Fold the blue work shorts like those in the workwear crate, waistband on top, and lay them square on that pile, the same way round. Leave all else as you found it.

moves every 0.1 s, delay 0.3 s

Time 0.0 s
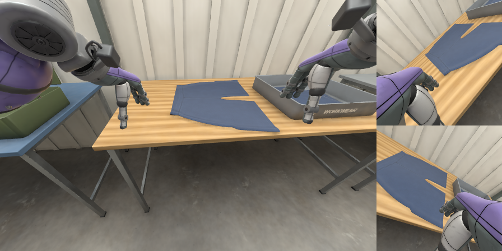C538 R565535316500600500519500598096t515488623i521606624m504606625r487607622e614520249 L464546324500600500480500402096t515512623i521394624m504394625r487393622e393531280 E511539

hold
E496510
E486535
E474568
E464594
E461602
E467588
E478557
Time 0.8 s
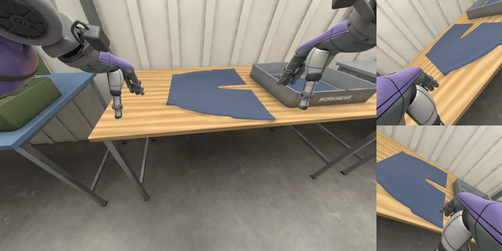C545 R561533320500600500515500599096t515488623i521606624m504606625r487607622e613517256 L459543323500600500485500401096t515512623i521394624m504394625r487393622e391528276 E509545

hold
hold
hold
hold
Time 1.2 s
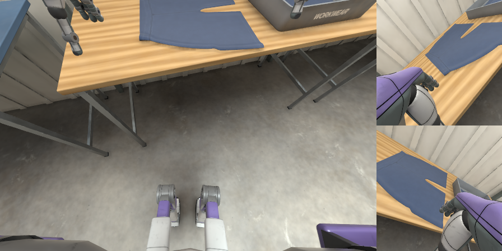C566 R547526335500600500500500600096t515488623i521606624m504606625r487607622e608510278 L446537323500600500499500400096t515512623i521394624m504394625r487393622e385521266 E501567

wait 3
B505497501
B512493504
B521489506
B529485508
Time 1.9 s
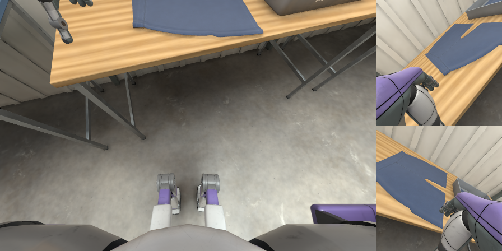C568 R546525336500600500499500600096t515488623i521606624m504606625r487607622e607510280 L445536323500600500501500400096t515512623i521394624m504394625r487393622e385521265 E500569

B537480510
B544477513
B551473515
B555471516
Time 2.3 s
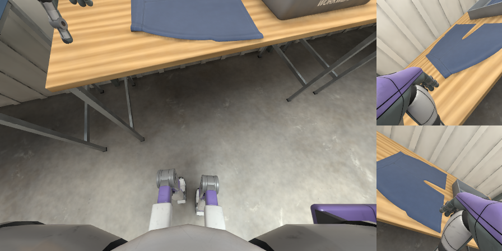C568 R546525336500600500499500600096t515488623i521606624m504606625r487607622e607510281 L445536323500600500501500400096t515512623i521394624m504394625r487393622e385521266 E500569

B559469517
B562468518
B564466518
B566465519
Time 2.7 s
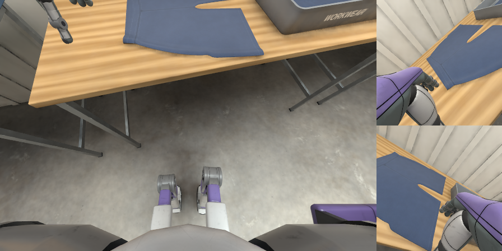C568 R546525336500600500499500600096t515488623i521606624m504606625r487607622e607510280 L445536323500600500501500400096t515512623i521394624m504394625r487393622e385521265 E500569

B565466519
B562468518
B559469517
B556470516
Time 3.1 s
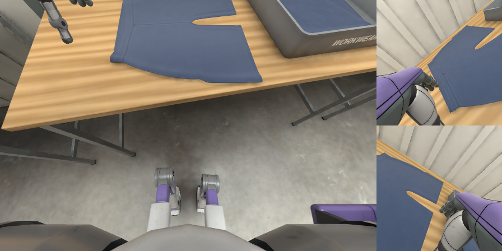C568 R546525336500600500499500600096t515488623i521606624m504606625r487607622e607510281 L445536323500600500501500400096t515512623i521394624m504394625r487393622e385521266 E500569

B551473515
B545477513
B539480511
B530484509
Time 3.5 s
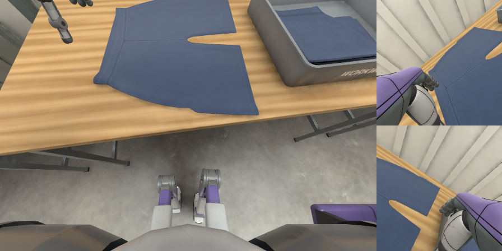C569 R546525336500600500499500600096t515488623i521606624m504606625r487607622e607510280 L445536323500600500501500400096t515512623i521394624m504394625r487393622e385521265 E500569

B523487507
B514492504
hold
hold
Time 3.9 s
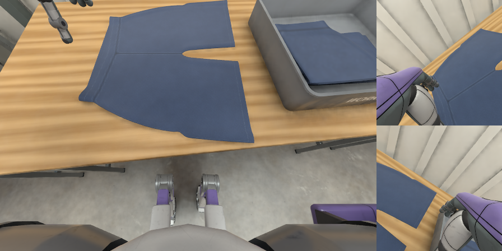C569 R546526336500600500499500600096t515488623i521606624m504606625r487607622e607510280 L445536323500600500501500400096t515512623i521394624m504394625r487393622e385521265 E500569

hold
hold
hold
hold
